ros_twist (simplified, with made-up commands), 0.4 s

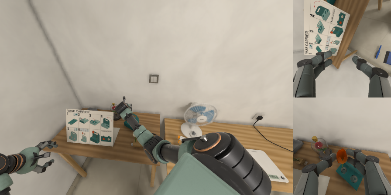R 733 -379 260, 65 -46 -61, -58 -81 0, 22, tips 0 -22 145, 12 17 146, -12 18 147. L 612 126 319, 48 -33 -81, -71 40 -58, 50, tips 0 34 145, 12 -33 146, -12 -33 146. Base. Head -43 35. Camera 121 -60 829, 60 -56 -58, -68 -73 0

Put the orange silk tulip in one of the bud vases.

right_twist: {linear: {x: 0.001, y: -0.001, z: -0.012}, angular: {x: -0.01, y: 0.00, z: -0.01}}
right_gripper: {position: 0.020}
right_thumb: {thumb_x: 0.000, thumb_y: 0.000, thumb_z: 0.000}
right_index: {index_x: 0.000, index_y: 0.000, index_z: 0.000}
right_middle: {middle_x: 0.000, middle_y: 0.000, middle_z: 0.000}
left_twist: {linear: {x: -0.001, y: -0.001, z: 0.001}, angular: {x: 0.00, y: 0.00, z: 0.00}}
left_gripper: {position: 0.049}
left_thumb: {thumb_x: 0.000, thumb_y: 0.000, thumb_z: 0.000}
left_index: {index_x: 0.000, index_y: 0.000, index_z: 0.000}
left_middle: {middle_x: 0.000, middle_y: 0.000, middle_z: 0.000}
cmd_vel: {linear: {x: 0.000, y: 0.000}, angular: {z: 0.000}}
head: {pan: 0.00, tilt: 0.00}
